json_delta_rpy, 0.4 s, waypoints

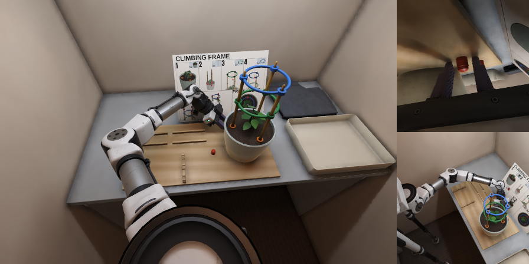R 771 -192 829, -26 -69 -67, 94 -35 0, 30. Camera 245 -7 1463, 62 -6 -78, -10 -100 0

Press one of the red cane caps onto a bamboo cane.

{"arm": {"position": {"x": -0.1, "y": -0.2, "z": 0.1}, "rotation": {"roll": 0.2, "pitch": 0.0, "yaw": 0.0}, "grip": 0.00}}
